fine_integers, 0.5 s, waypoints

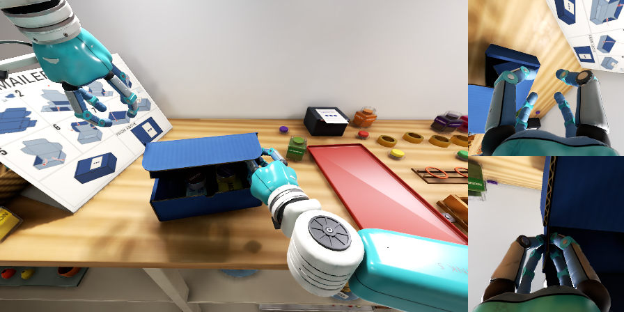R 440 -101 118, 98 10 -14, 1 79 61, 2, tips 0 -7 123, 8 0 124, 0 8 123, -9 0 123. L 492 166 226, 34 -2 -94, 33 94 10, 45, tips 0 29 123, 29 0 123, 0 -29 123, -29 0 123. Base. Head -8 39. Camera 160 -12 359, 77 -11 -63, -14 -99 0
44003,-10138,11809,4846,16794,5690,209,0,-742,12318,796,0,12411,0,807,12298,-898,0,12327,49226,16620,22611,4878,27496,521,4544,0,2947,12334,2908,0,12319,0,-2937,12324,-2891,0,12335,0,0,0,-1405,6814

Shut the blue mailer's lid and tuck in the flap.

44037,-10092,11538,4776,16874,5602,0,-100,47,11875,-909,-500,11402,-200,312,12083,902,-300,11227,55719,4147,19591,11201,26917,1254,4555,0,2955,12333,2917,0,12314,0,-2879,12321,-2935,0,12327,4,0,0,-1412,6814
